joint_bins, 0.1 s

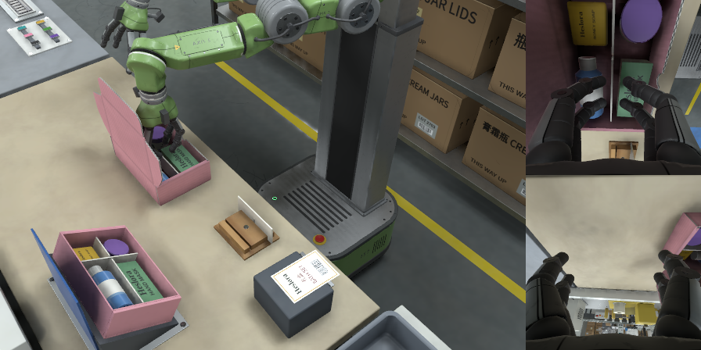R joints 9 -22 75 66 38 -114 -62, 562 -274 169, 42 -6 -91, 0 100 -7, 126, tips 19 -70 146, 18 71 147, -18 71 146, -18 -71 147. L joints -18 32 48 9 34 -106 51, 625 19 82, 2 -1 -100, -100 0 -2, 22, tips 18 20 147, 18 -18 147, -18 -18 146, -18 18 146. Torso joints 728. Base. Camera 1044 966 977, -43 -56 -70, -79 61 0

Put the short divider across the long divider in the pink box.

128 128 128 128 128 128 128 254 128 128 128 128 128 128 128 128 128 128 128 128 133 107 151 134 129 122 126 53 128 128 128 128 128 128 128 128 128 128 128 128 128 128 128 128
